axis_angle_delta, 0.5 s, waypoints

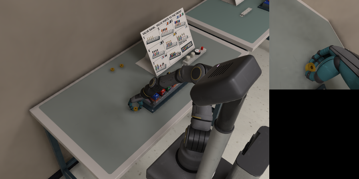R 489 -84 15, 0 0 -100, 80 60 0, 19, tips 13 25 103, 20 56 105, 5 56 104. Base. Camera -187 634 1173, 48 -51 -71, -72 -69 0

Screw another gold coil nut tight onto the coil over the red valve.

position: 0.0 -0.5 3.1; rotation: 0.03 0.02 1.00 0.8; gripper: 0.3; thumb: 0.1 1.6 -0.5; index: -0.2 -1.1 -0.3; middle: 0.0 -0.7 -0.2
base: 0.0 0.0 0.0
